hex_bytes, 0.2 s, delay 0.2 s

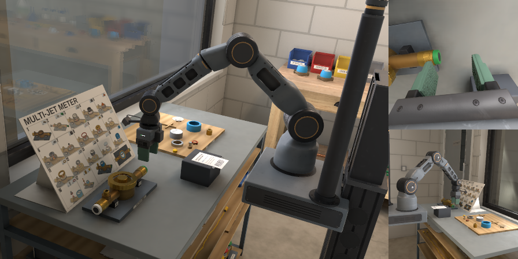R -103 606 1201, 0 100 0, 34 0 94, 60. Base. Camera 694, 4 38 92, 100 -10 0

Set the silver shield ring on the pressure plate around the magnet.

7F6A668587F97F28185C9800800800
